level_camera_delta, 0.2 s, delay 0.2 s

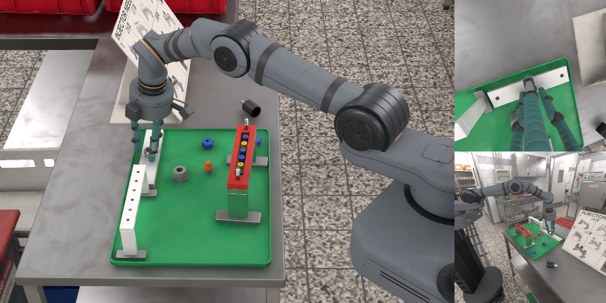R -222 1048 1296, -15 98 11, -39 -16 91, 38. Camera 1090, -2 63 77, 100 3 0

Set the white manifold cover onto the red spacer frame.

R500504501500500500476
